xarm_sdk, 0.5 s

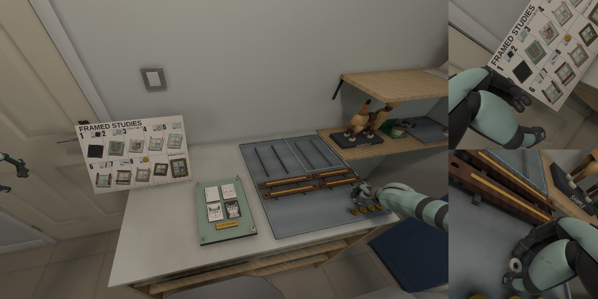R 341 -637 18, 0 0 -100, 86 -51 0, 19, tips 13 23 105, 20 55 105, 5 55 105. L 439 447 312, 0 0 -100, -97 25 0, 30, tips 12 -18 104, 17 -61 105, 4 -61 105. Base. Head -12 42. Camera 82 -16 667, 71 -15 -69, -20 -98 0
right.set_servo_cartesian([340.8, -637.3, 18.5, -179.7, 0.0, 59.6])
right.set_gripper_position(205)
right.move_thumb(13.0, 22.6, 104.9)
right.move_index(20.3, 54.7, 105.1)
right.move_middle(5.0, 54.6, 104.9)
left.set_servo_cartesian([439.2, 446.8, 311.9, 179.9, 0.1, -104.2])
left.set_gripper_position(321)
left.move_thumb(12.4, -17.7, 104.2)
left.move_index(17.4, -60.5, 105.3)
left.move_middle(3.8, -60.8, 105.2)
base.move(0.0, 0.0, 0.0)
head.move(-11.5, 42.5)

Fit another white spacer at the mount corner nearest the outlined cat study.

right.set_servo_cartesian([341.4, -637.9, 17.4, -179.8, 0.0, 59.6])
right.set_gripper_position(0)
right.move_thumb(13.0, 24.6, 104.5)
right.move_index(20.4, 47.4, 105.2)
right.move_middle(5.0, 46.4, 105.1)
left.set_servo_cartesian([439.6, 446.3, 311.9, 179.9, 0.0, -104.2])
left.set_gripper_position(324)
left.move_index(17.3, -60.4, 105.3)
base.move(0.0, 0.2, 0.0)
